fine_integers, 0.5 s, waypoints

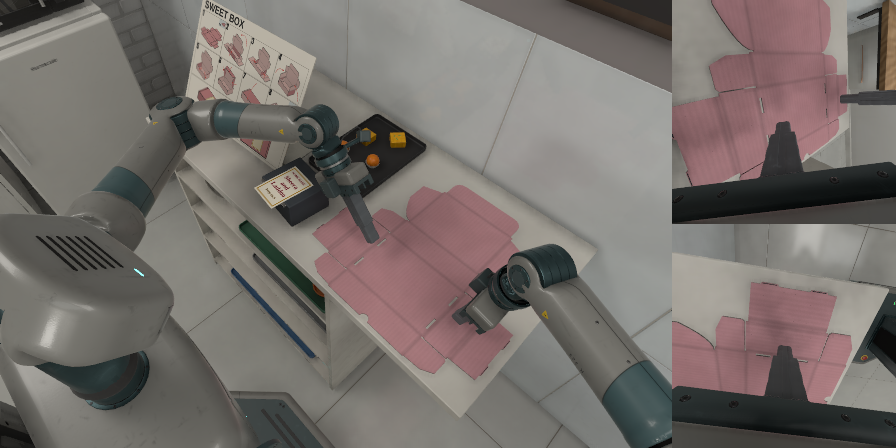R 544 -178 41, -1 26 -97, -100 0 0, 0. L 545 64 61, -1 -64 -77, 0 -77 64, 0. Camera 128 -266 819, 41 43 -80, 72 -69 0
54392,-17800,4088,-20882,20830,2767,0,54536,6427,6123,24453,-45,-81,0

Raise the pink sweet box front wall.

54198,-17789,1379,-20779,20882,2710,0,54342,4773,1196,24427,-47,-27,0
